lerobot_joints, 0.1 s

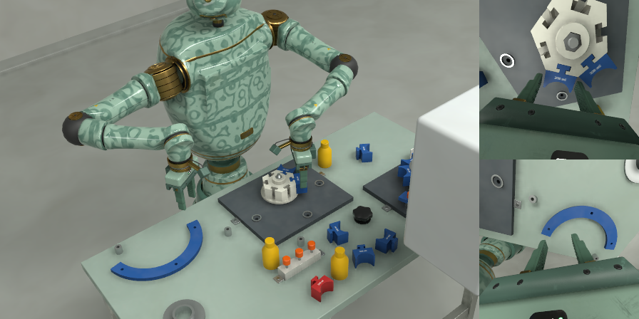R joints 115 90 -110 127 124 -108 50, 335 -404 149, 0 -1 -100, 38 -92 0, 48. L joints 86 7 -95 88 111 -100 -14, 432 -33 58, -1 -1 -100, -80 60 0, 64. Torso joints 350. Base. Camera 1457 -1113 1244, -62 51 -59, 68 73 -8
{"right_j1.pos": 114.7, "right_j2.pos": 90.1, "right_j3.pos": -109.8, "right_j4.pos": 127.3, "right_j5.pos": 123.7, "right_j6.pos": -108.5, "right_j7.pos": 49.6, "right_grip.pos": 43, "left_j1.pos": 85.5, "left_j2.pos": 6.7, "left_j3.pos": -94.7, "left_j4.pos": 88.1, "left_j5.pos": 110.7, "left_j6.pos": -100.0, "left_j7.pos": -13.7, "left_grip.pos": 58, "t1.pos": 350.2, "forward.pos": 0.0, "left.pos": 0.0, "turn_left.pos": 0.0}

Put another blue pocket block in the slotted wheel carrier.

{"right_j1.pos": 114.7, "right_j2.pos": 90.0, "right_j3.pos": -109.8, "right_j4.pos": 127.3, "right_j5.pos": 123.7, "right_j6.pos": -108.5, "right_j7.pos": 49.7, "right_grip.pos": 43, "left_j1.pos": 90.1, "left_j2.pos": 9.7, "left_j3.pos": -93.4, "left_j4.pos": 92.2, "left_j5.pos": 116.3, "left_j6.pos": -102.7, "left_j7.pos": -12.3, "left_grip.pos": 68, "t1.pos": 350.3, "forward.pos": -0.1, "left.pos": -0.2, "turn_left.pos": 0.0}
